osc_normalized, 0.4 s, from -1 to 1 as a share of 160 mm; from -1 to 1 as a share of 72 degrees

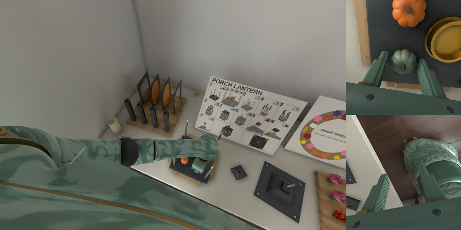R 123 -313 160, 1 -1 -100, -99 12 -1, 48. L 331 -3 39, -3 -1 -100, 99 -12 -3, 48. Base. Head 24 55. Camera 92 28 756, 52 23 -82, 40 -92 0

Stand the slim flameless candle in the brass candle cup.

[0.000, 0.000, 0.000, 0.000, 0.000, 0.000, 0.12, 0.004, 0.055, 0.364, -0.004, 0.005, 0.014, 0.02, 0.000, 0.000, 0.000, 0.000, 0.000]
